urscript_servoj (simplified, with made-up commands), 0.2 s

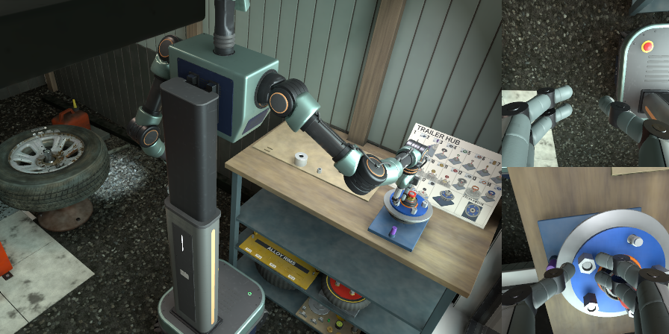R joints -5 62 84 63 -78 -3, 416 -577 992, 9 0 -100, 100 -4 9, 22, tips 0 -20 146, 12 19 147, -12 18 146. L joints -32 8 72 0 -41 89, 104 330 659, -2 12 -99, -8 -99 -12, 30, tips 0 24 145, 12 -23 147, -12 -23 147. Torso joints 886. Base. Camera -887 -794 2028, 64 45 -62, 61 -79 6
right: servoj([-0.0794, 1.0756, 1.4637, 1.0909, -1.3536, -0.0564])
right: rq_move(211)
right: set_thumb([0.000, -0.020, 0.146])
right: set_index([0.012, 0.019, 0.147])
right: set_middle([-0.012, 0.018, 0.146])
left: servoj([-0.5600, 0.1451, 1.2598, 0.0037, -0.7204, 1.5612])
left: rq_move(195)
left: set_thumb([0.000, 0.024, 0.145])
left: set_index([0.012, -0.023, 0.147])
left: set_middle([-0.012, -0.023, 0.147])
set_torso([0.886])
set_base([0.000, 0.000, 0.0000])

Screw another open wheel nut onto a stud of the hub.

right: servoj([-0.0504, 1.0669, 1.4173, 1.1262, -1.3739, -0.5658])
right: rq_move(208)
right: set_index([0.012, 0.020, 0.147])
right: set_middle([-0.012, 0.020, 0.147])
left: set_thumb([0.000, 0.024, 0.146])
